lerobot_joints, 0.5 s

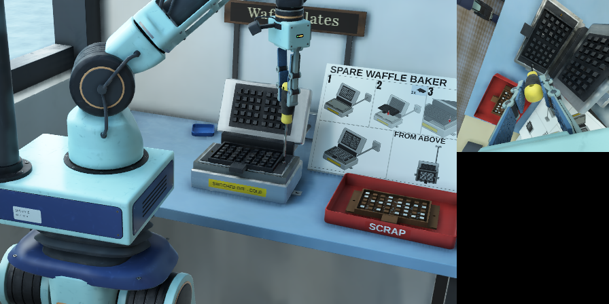R joints 67 47 63 92 -47 68 -123, 513 -247 257, 4 -5 -100, 77 64 0, 31. Torso joints 427. Base. Camera -936 -456 713, 90 22 -39, 25 -97 4
{"j1.pos": 67.2, "j2.pos": 47.1, "j3.pos": 63.4, "j4.pos": 91.7, "j5.pos": -47.4, "j6.pos": 67.5, "j7.pos": -123.4, "grip.pos": 22, "t1.pos": 426.5, "forward.pos": 0.0, "left.pos": 0.0, "turn_left.pos": 0.0}

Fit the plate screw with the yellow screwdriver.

{"j1.pos": 56.2, "j2.pos": 43.1, "j3.pos": 48.8, "j4.pos": 86.5, "j5.pos": -38.1, "j6.pos": 68.4, "j7.pos": -62.9, "grip.pos": 15, "t1.pos": 425.6, "forward.pos": 0.1, "left.pos": 0.1, "turn_left.pos": 0.0}
